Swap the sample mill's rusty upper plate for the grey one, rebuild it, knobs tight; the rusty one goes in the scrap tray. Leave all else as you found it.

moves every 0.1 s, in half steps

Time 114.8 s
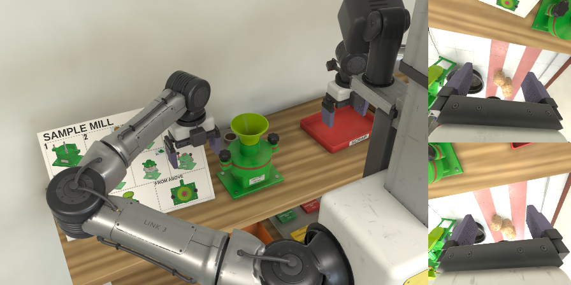C539 R582696515500600500591500542094e662661508 L484686470500600500591500542094e438652403

hold
R503500500 L501500501
R506500500 L504500504 B500500502
R510500499500502500500 L508500506500502500500 B501500505
R516500496500504500500 L510500507500504500500 B502500508
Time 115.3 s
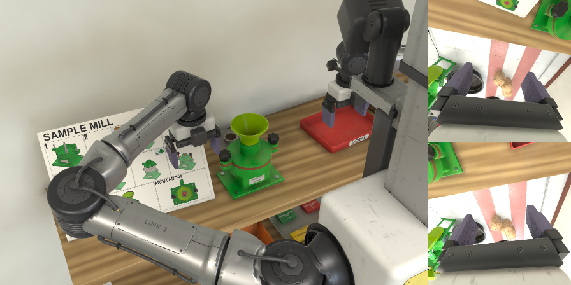C539 R582696515500600500591500542094e663661509 L485686470500600500591500542094e439652403

R518500496500504500500 L513500510500504500500 B502500510
R524500496500506500500 L515500513500506500500 B502500512
R528500495500506500500 L520500514500506500500 B502500515
R533500493500506500500 L522500517500506500500 B503500517
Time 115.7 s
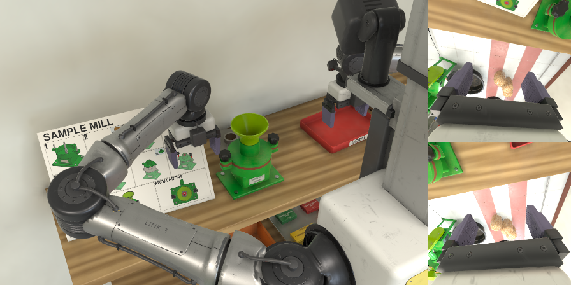C539 R582696515500600500591500542094e663661510 L484686470500600500591500542094e439651403

R535500493500508500500 L524500519500508500500 B504500518
R537500495500508500500 L525500520500508500500 B504500519
R540500492500508500500 L528500520500508500500 B504500521
R541500491500508500500 L529500522500508500500 B504499522
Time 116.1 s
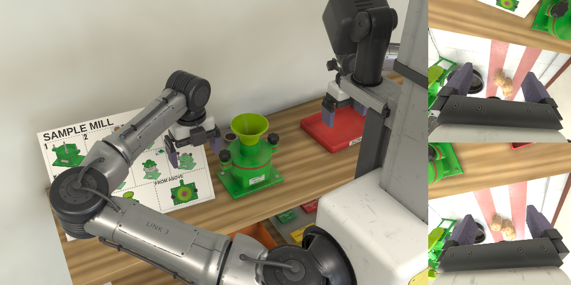C539 R582696515500600500591500542094e663662513 L484686470500600500591500542094e440651402

R544500491500510500500 L529500522500510500500 B504499523
R545498492500510500500 L532500524500510500500 B504500523
R544500491499508499500 L531500523500508500500 B504500523
R543500489499508499500 L529500522500508500500 B504499523
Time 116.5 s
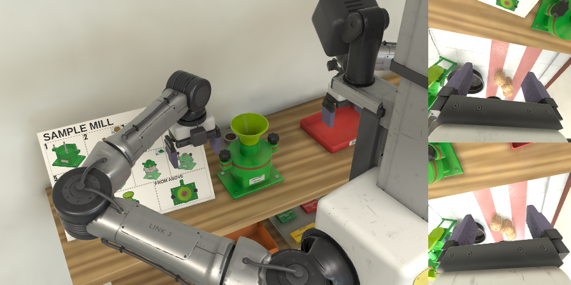C539 R582696515500600500591500542094e663662517 L484686470500600500591500542094e442651402

R544500491500510500500 L531500523500510500500 B504499523
R545500492500510500500 L531500523500510500500e514490526 B504499523
R541500491500510500500 L528500520500510500500 B504499522
R538500491500508500500 L525498520500508500500 B504499521
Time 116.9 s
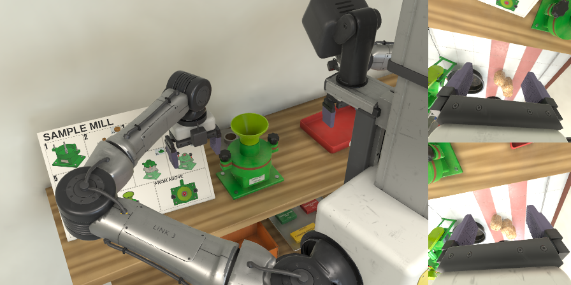C539 R582696515500600500591500542094e663663519 L485686470500600500591500542094e443649400

R537500492500508500500 L524500519501508499500 B504499520
R534500495500506500500 L522500517500508500500 B503499519
R530500493500506500500 L520500514500506500500 B503500517
R527500493499506499500 L518500513500504500500 B503500514
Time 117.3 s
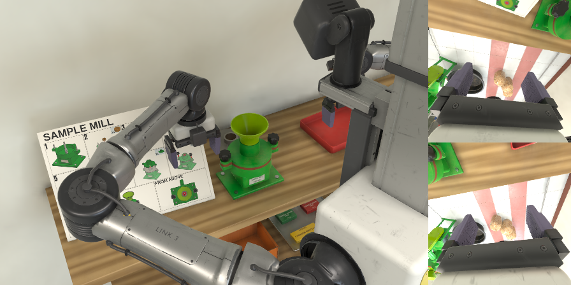C539 R582696515500600500591500542094e662663521 L484686470500600500591500542094e445649399

R521500493499506499500 L514500511500504500500 B502499512
R520500497500504500500 L514500511500504500500 B502499510
R516500499 L511502509500504500500 B501500508
R509500497500502500500 L504500504 B501500505
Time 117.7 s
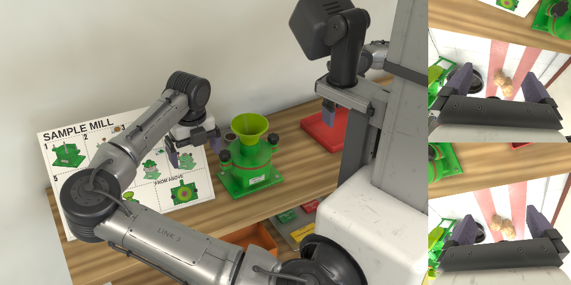C539 R582696516500600500591500543094e662663522 L484686470500600500591500542094e445649399

B500500503
L503500500
hold
L500500500
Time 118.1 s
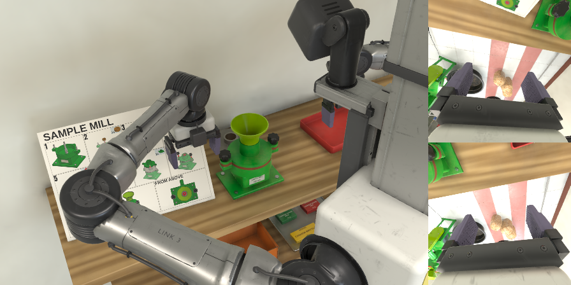C539 R582696515500600500591500542094e662663522 L484686470500600500591500542094e446649398

hold
hold
hold
R483502503500484500500 L512506521504500490500
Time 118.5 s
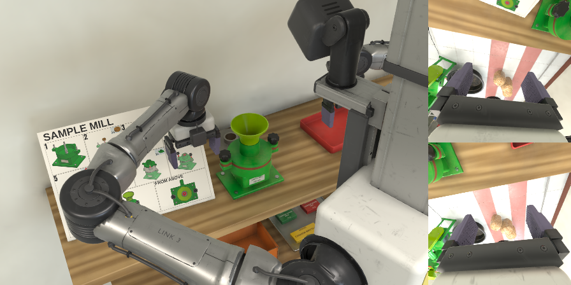C539 R581696515500600500590500543094e662663522 L484686470501600500591499543094e446649398

R462504504500464500500 L528512546510500479500
R439504509500444500500 L540520573516500468500
R425506512500430500500 L553524591520500458500
R418508510500424500500 L558526600522500454500
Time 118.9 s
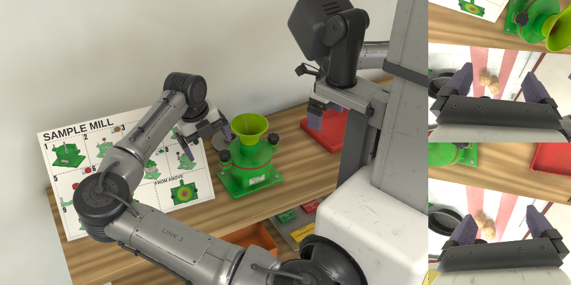C539 R567697517500600500562500578094e649664529 L494690487527596512587471541094e448658406

R419506509500424500500 L560524598522498454500e529562553
R428506509500432500500 L551522587520498461500e529558544
R439506506501442501500 L543518573517500466500e528550537
R456504504501458501500 L531512551514500475500
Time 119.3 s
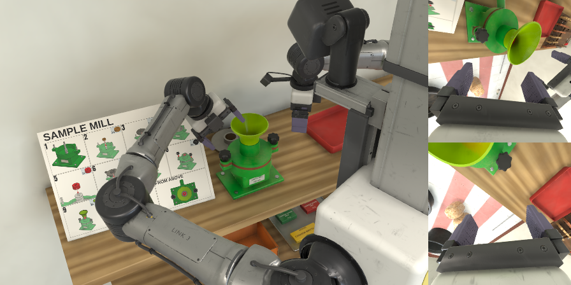C539 R553698519500600500519500598094e633665534 L504695504552582524574443535094e454670416

R475502503500474500500 L518508533509498483500
R487502501499488501500 L508504517
hold
hold
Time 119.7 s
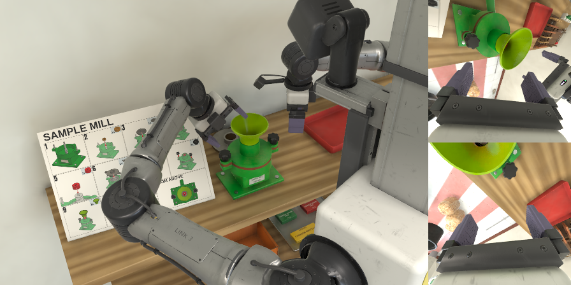C539 R550699519500600500511500599094e629665534 L506695507555579526571439534094e457674419

hold
hold
L498504513500502500460
L500512528501502499460
L511528537501502499460
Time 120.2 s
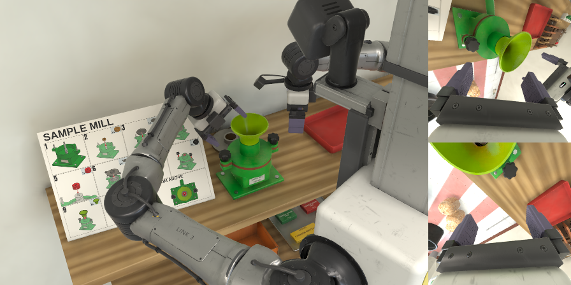C539 R550699519500600500511500599094e630665534 L506696510556579526571438534094e458674421

L519540537
L522540526
L520530514500500500460
L513520507500500500460
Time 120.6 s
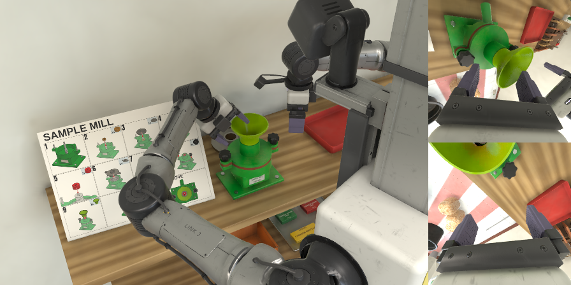C539 R550699519500600500511500599094e630665534 L510704516556578526571438533067e463678426

L510514504
L506508503
hold
hold
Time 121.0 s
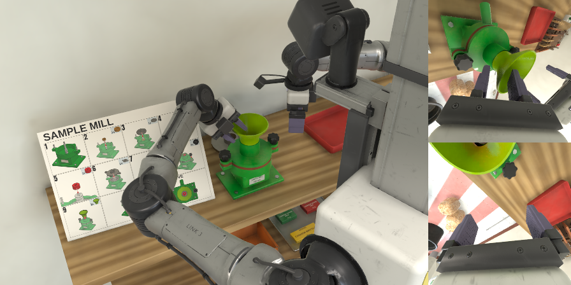C539 R550699519500600500511500599094e630665534 L511706517556578526571438533036e464679426

hold
R500500500500500500460 L500500500500500500464
R500500500500500500460
R500500500500500500460
hold
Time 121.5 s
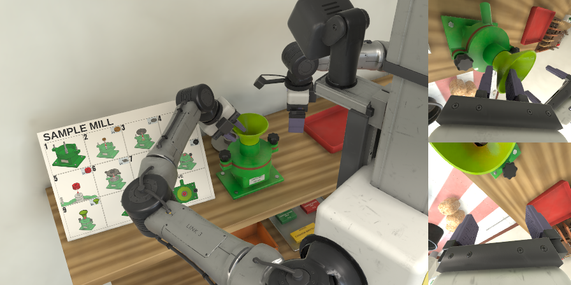C539 R550699519500600500511500599087e630665534 L511706517556578526571438533023e464679426

R500500500500500500460
R500500500500500500464
hold
hold
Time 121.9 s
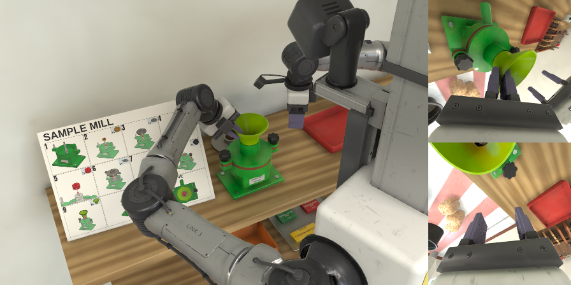C539 R550699519500600500511500599051e630665534 L511706517556578526571438533008e464679426

hold
hold
L500496500
L500488500
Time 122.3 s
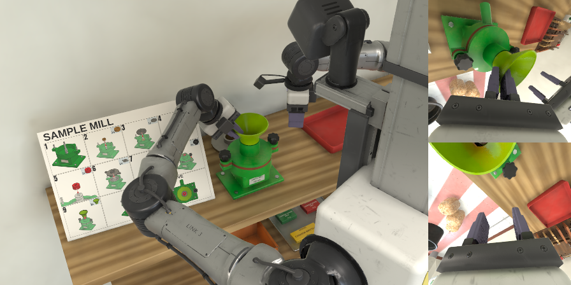C539 R550699519500600500511500599046e630665534 L511706517556579526571438533008e464679426

L500476500
L500462500
L482460484
L451468458e457482456
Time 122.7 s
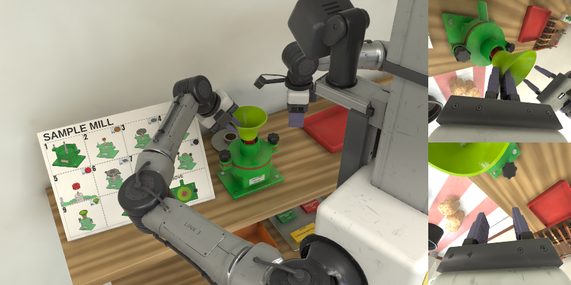C539 R551699519500600500511500599046e630665534 L509698514556579526571438533008e463676426

L424484437e440488433
R499500499 L415496427500500500500e440504424
L417502427e446510422
L419506428
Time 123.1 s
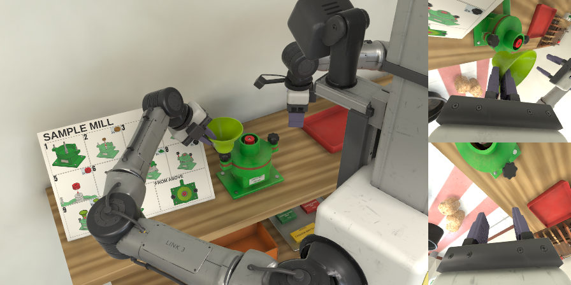C539 R550699519500600500511500599046e630665534 L491697499556579526571438533008e451676410

R497502503501506499500 L415506427
R490508507501520499500e493496501 L413508428
R484518513500536500500e487496501 L416518431
R479524518500550500500e482508504 L422532434
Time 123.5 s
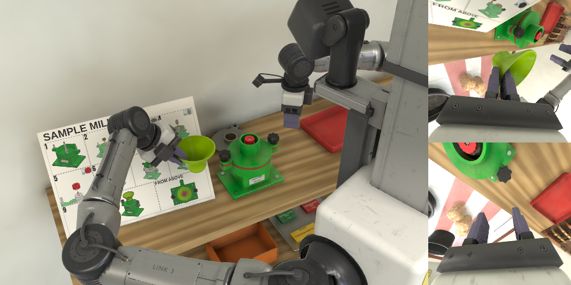C539 R548701521500600500530500595046e628665534 L473700484556579526571438533008e443678393

R474528520500558500500e479510504 L429550438
R471528519500560500500 L440570447
R473528521500562500500 L452588460
R474530520500562500500 L465600470
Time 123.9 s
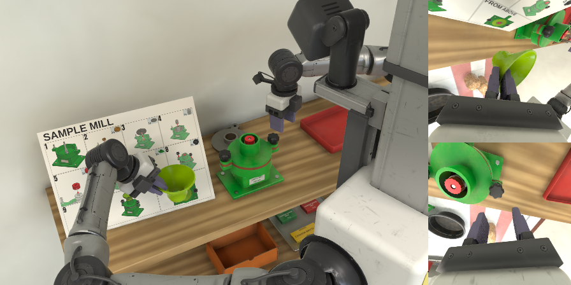C539 R543707525501600500565500576046e623667535 L462714474556578526571438533008e440685381

R477528520501558501500 L472604477e505540476
R479522518501550501500 L476604479e506536480
R483518514500538500500 L482588484
R489512508500524500500 L490562493
